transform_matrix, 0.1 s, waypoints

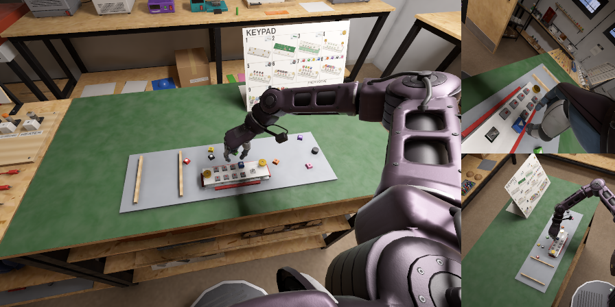R 451 -194 71, 0 5 -100, 13 99 5, 16, tips 13 19 104, 12 59 105, 5 36 59, -8 34 53, -18 33 48. Base. Head -24 52. Camera 119 -34 558, 57 -25 -78, -40 -92 0
matrix: -0.991 0.131 0.004 0.451 0.131 0.990 0.050 -0.194 0.003 0.050 -0.999 0.071; gripper: 0.016; thumb: 0.013 0.019 0.104; index: 0.012 0.059 0.105; middle: 0.005 0.036 0.059; ring: -0.008 0.034 0.053; little: -0.018 0.033 0.048
base: 0.000 0.000 0.000
head: -0.412 0.901

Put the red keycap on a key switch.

matrix: -0.966 -0.259 -0.015 0.499 -0.260 0.964 0.050 -0.138 0.001 0.053 -0.999 0.062; middle: 0.005 0.036 0.062; ring: -0.008 0.034 0.055; little: -0.017 0.033 0.049
base: 0.000 0.000 -0.001
head: -0.410 0.901
